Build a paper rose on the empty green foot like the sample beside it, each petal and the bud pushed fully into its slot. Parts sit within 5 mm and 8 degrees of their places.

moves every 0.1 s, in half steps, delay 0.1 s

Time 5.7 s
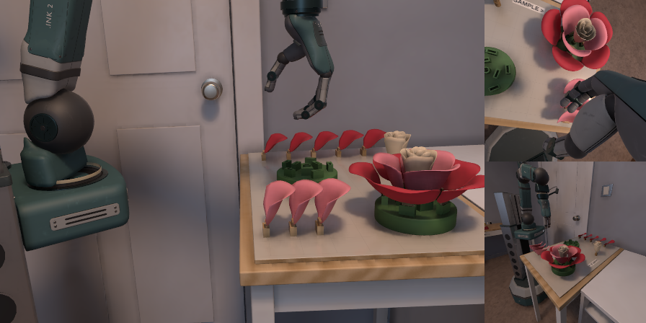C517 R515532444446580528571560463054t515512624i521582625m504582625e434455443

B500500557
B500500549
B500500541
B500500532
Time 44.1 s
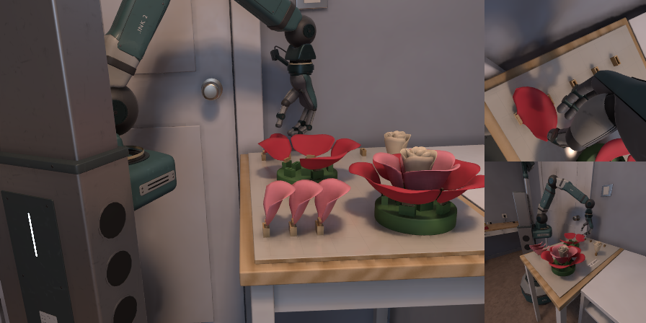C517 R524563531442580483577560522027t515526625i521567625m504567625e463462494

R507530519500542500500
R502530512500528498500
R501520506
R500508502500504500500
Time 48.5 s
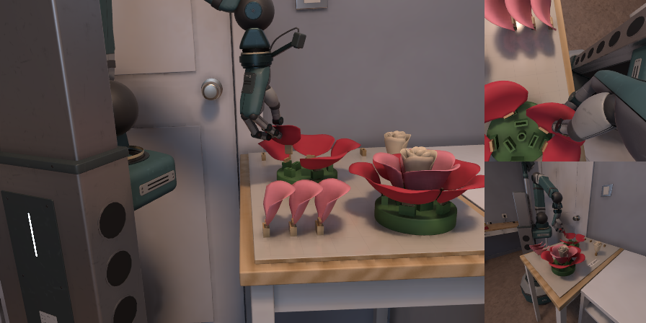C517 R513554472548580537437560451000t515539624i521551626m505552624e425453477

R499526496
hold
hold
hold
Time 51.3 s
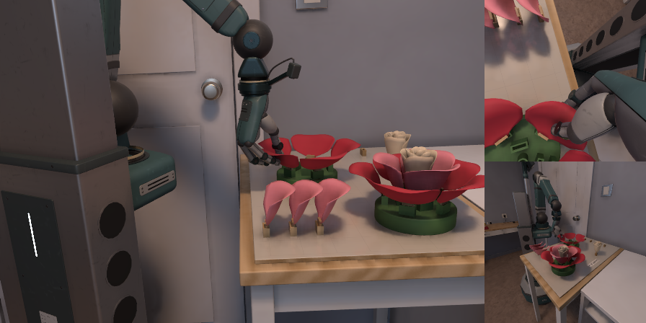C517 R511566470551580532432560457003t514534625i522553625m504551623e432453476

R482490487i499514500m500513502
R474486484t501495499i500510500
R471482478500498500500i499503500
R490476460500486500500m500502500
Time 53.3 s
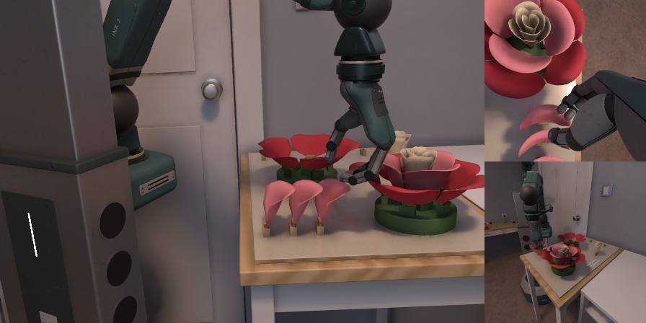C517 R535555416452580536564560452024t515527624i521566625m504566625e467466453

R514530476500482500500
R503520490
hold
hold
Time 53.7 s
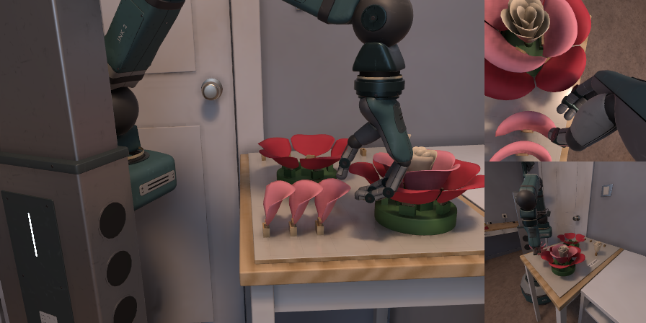C517 R537560411447580530569561460024t515527624i521566625m504566625e473471448

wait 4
R500500502
hold
hold
hold
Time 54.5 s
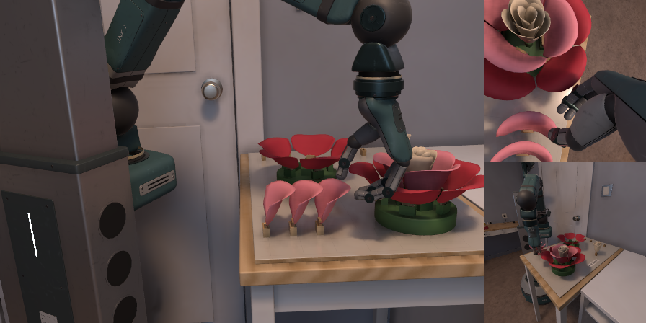C517 R537560411448580530569560460024t515527624i521566625m504566625e472471448

R493510503500498500500t500504500i500496500m500496500
R489518505
R487522506t500504500i500496500m500496500
R485520508t500504500i500496500m500496500
R485516508t500504500i500496500m500496500
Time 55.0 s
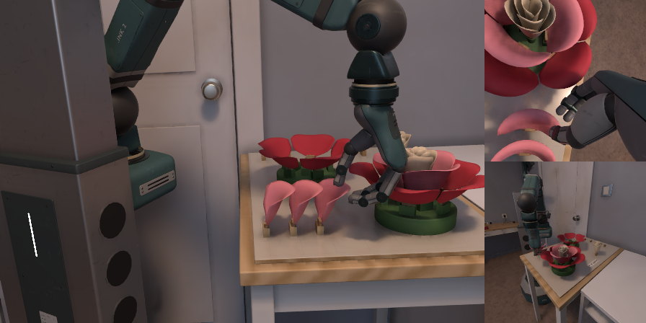C517 R536563412447580530569560461017t515531624i521562625m504562625e472470449

R487512508t500504500i500496500m500496500
R493506505t500504500i500496500m500495500
Rt500504500i500496500m500495500
R500500500t500504500i500495500m500495500
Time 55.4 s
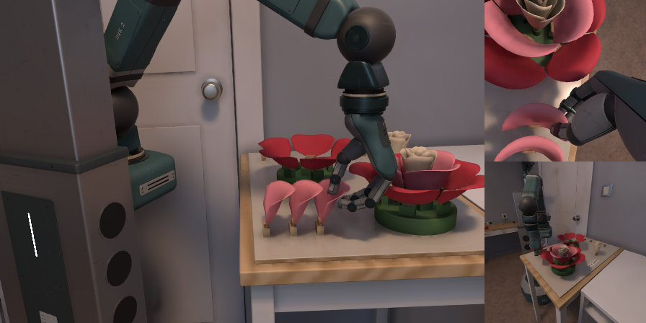C517 R533566414447580530569560461008t515535624i521558625m504557625e471469449

Rt500504500i500495500m500495500
Rt500499500i500495500
Rt500504498i500498499m500499499
Rt501510496i500496497m500499498
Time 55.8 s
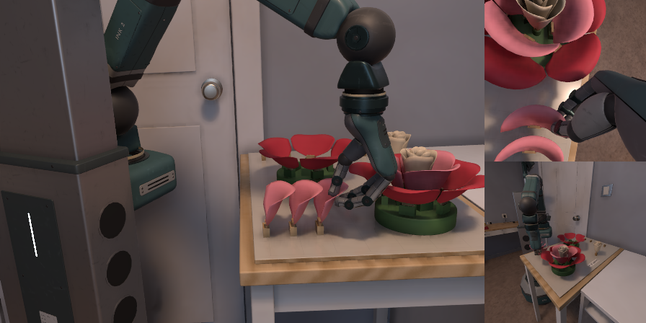C517 R533566413448580530569560461002t515537625i521554626m504553626e471469449

R500498500t502516495i499495497m500498498
R500490498t501513495i499494497
R503480496t501511496i499493497
R505472497m500496498
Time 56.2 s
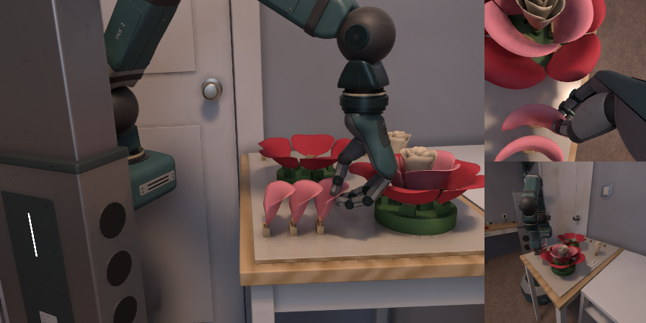C517 R533565413447580530569560461000t515539624i521554625m504553625e471469449

R506464499
R511454510500498500500
R516444527500494500500
R518440555500490500500
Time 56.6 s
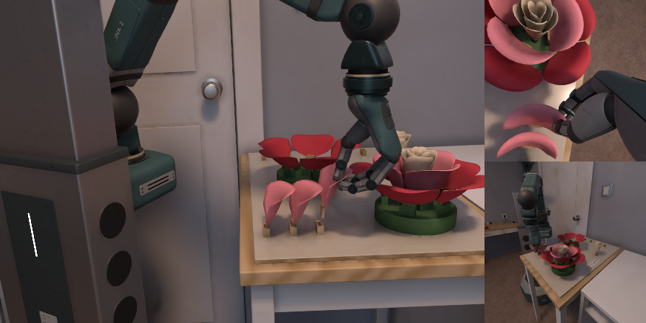C517 R535558413447580530570560461000t515539623i521554625m504553625e470468450

R519442580500486500500
R517448595500482500500
R516454599500480500500
R515460603500478500500
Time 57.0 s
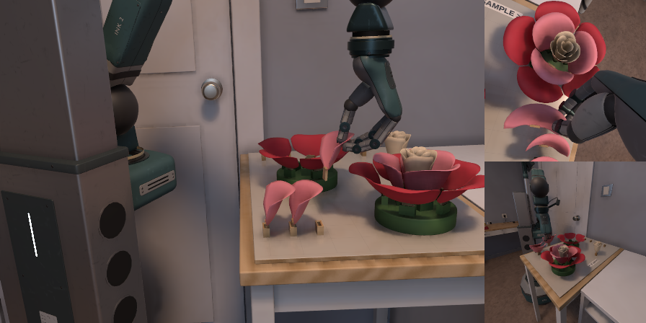C517 R538546428445580524573560468000t515539623i521554625m504553625e467464458

R515466605500478500500
R515474609500478502500
R515482609500476502500
R513490609500476500500
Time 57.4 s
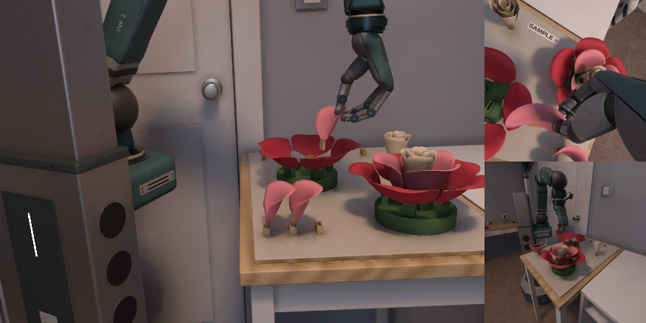C517 R542539449442580515577560480000t515539623i521554625m504553625e465461467

R512500611500478500500
R511520605500482500500
R511538594500484500500
R508554570500488500500
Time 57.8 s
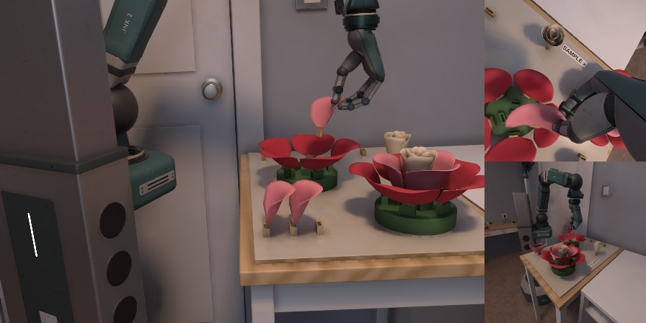C517 R544539471440580506580560493000t515539623i521554625m504553625e466461474

R504560545500492500500
R503556523500494500500
R501540510
R500522502
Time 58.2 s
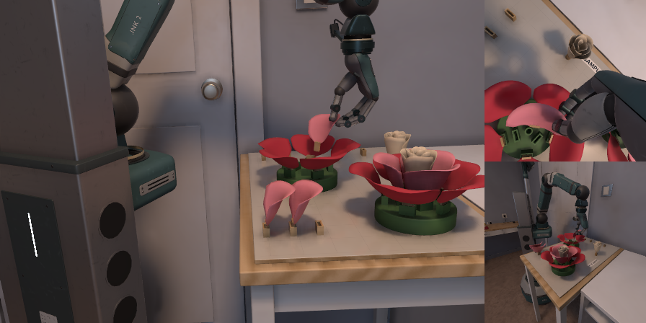C517 R546550482440580501580560498000t515539623i521554625m504553625e470463477

R500508500
hold
hold
R502500500500502500500
R506504501500504500500
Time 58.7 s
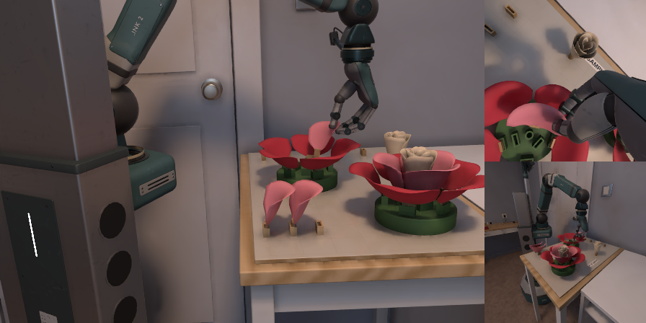C517 R546553482440580501580560499000t515539623i521554625m504553625e470464477

R506510501
R502514500
R500516500
R498514500
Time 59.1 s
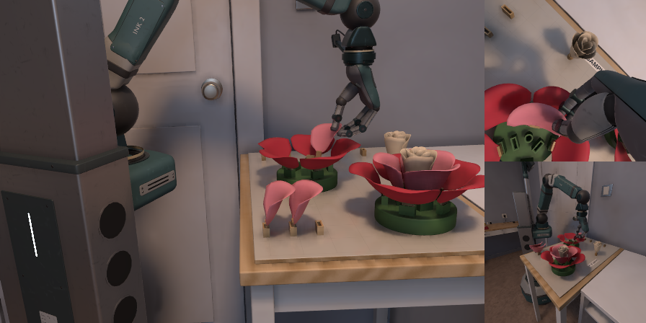C517 R546555483440580502580560497000t515539623i521553625m504553625e472464477

R496512499
R492512499
R492516499
R494520499
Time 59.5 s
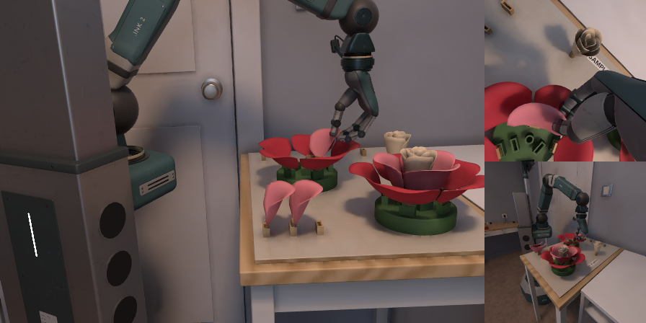C517 R546558482440580502580560497000t515540623i521553625m504553625e472465477

R496514499
hold
hold
R498504502
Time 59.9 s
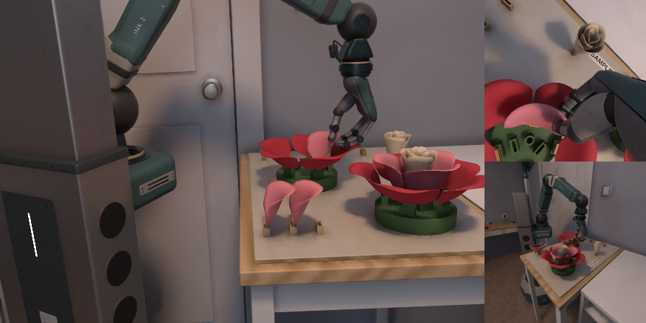C517 R545560482440580502580560497000t515539623i521553624m504553624e472465477

Rt500508498i500495499m500497499
R498500502t500503499i500498499m500499499
R498496500t500499500i500501500m500501500
R498494500t500497500i500504500m500504500
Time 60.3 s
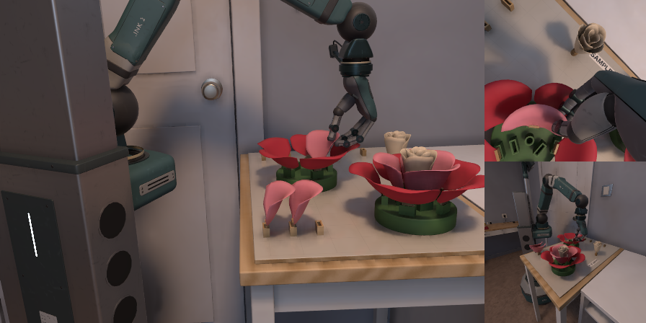C517 R545560482440580502580560497000t515538624i521553625m504553625e472465477

R502494498t500496500i500505500m500505500
R506488499t500489500i500511500m500512500
R512482500t500492500
R524478499i500507501m500507501
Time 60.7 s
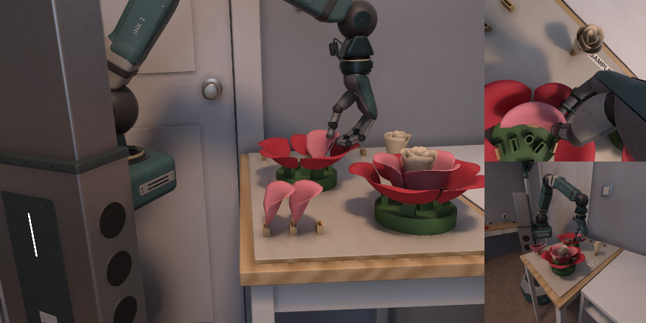C517 R545558482440580502580560497011t515533624i521559625m504559624e472465477

R533480495
R521478469500502500500
R501474437500506500500
R483474411500512500500
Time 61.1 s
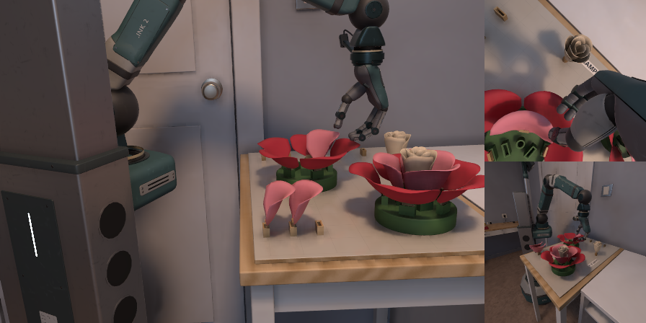C517 R551554480440580502580560497024t515528624i521566626m504566625e474466476

R474480397500516500500
R469486391500520500500
R466490388500522500500
R464494388500524500500
